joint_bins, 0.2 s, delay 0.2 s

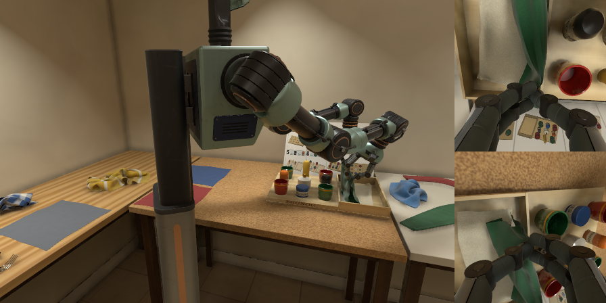R joints 50 -18 47 12 -112 -125, 558 10 128, -33 31 -89, -73 52 45, 0, tips 0 -5 144, 12 7 145, -12 5 146. L joints 53 -8 51 -6 -104 -31, 657 163 135, 0 1 -100, -81 59 0, 0, tips 0 9 145, 12 -1 147, -12 -2 146. Torso joints 745. Base. Camera -147 -764 510, 26 93 -28, 96 -28 -2

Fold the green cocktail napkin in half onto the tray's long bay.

128 128 126 127 131 127 0 128 128 128 128 128 128 128 128 128 123 128 135 126 126 127 0 128 128 128 128 128 128 128 128 128 128 128 128 128
